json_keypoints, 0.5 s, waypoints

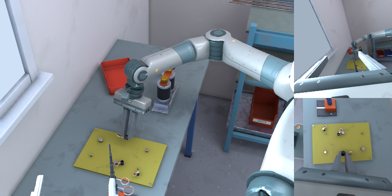R 631 -43 60, -1 30 -95, 100 4 0, 16. L 412 428 480, 60 -78 -17, -80 -58 -17, 128. Base. Camera 69 715 1097, 39 -63 -67, -85 -53 0
{"right": {"points": [631.8, -79.1, 174.8, 612.8, -44.1, 60.2, 648.4, -42.5, 60.3]}, "left": {"points": [339.2, 521.5, 500.9, 352.8, 385.1, 467.9, 470.6, 471.1, 493.0]}, "base": [0.0, 0.0, 0.000]}

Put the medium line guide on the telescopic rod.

{"right": {"points": [608.7, -108.4, 152.5, 612.2, -34.8, 57.3, 631.9, -38.6, 57.2]}, "left": {"points": [339.1, 520.7, 501.1, 352.9, 384.4, 468.0, 470.6, 470.4, 493.3]}, "base": [0.2, -0.5, 0.000]}
